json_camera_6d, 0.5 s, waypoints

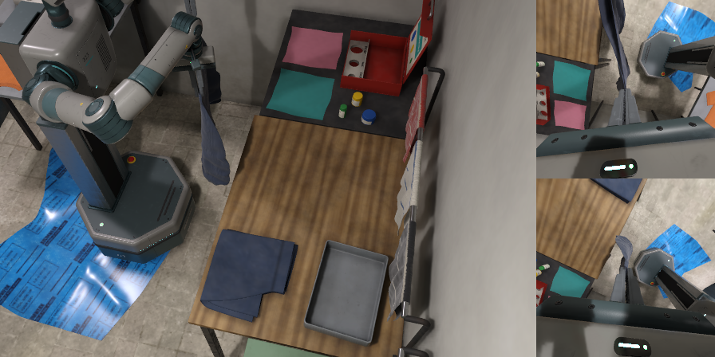R -220 -278 1582, 2 54 84, -99 12 -5, 3. L -267 -562 1766, 2 55 83, -99 12 -6, 2. Base. Camera 2436, -2 -54 -84
{"right": {"position": [-0.220, -0.278, 1.582], "rotation": [0.127, 0.832, -0.540, -0.992, 0.116, -0.055], "gripper": 0.003}, "left": {"position": [-0.267, -0.562, 1.766], "rotation": [0.131, 0.825, -0.550, -0.991, 0.120, -0.055], "gripper": 0.002}, "base": [0.000, 0.000, 0.000]}

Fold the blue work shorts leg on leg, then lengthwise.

{"right": {"position": [-0.201, -0.264, 1.518], "rotation": [0.264, 0.809, -0.526, -0.964, 0.234, -0.126], "gripper": 0.005}, "left": {"position": [-0.296, -0.542, 1.698], "rotation": [0.271, 0.803, -0.530, -0.962, 0.235, -0.137], "gripper": 0.000}, "base": [0.000, 0.000, 0.000]}
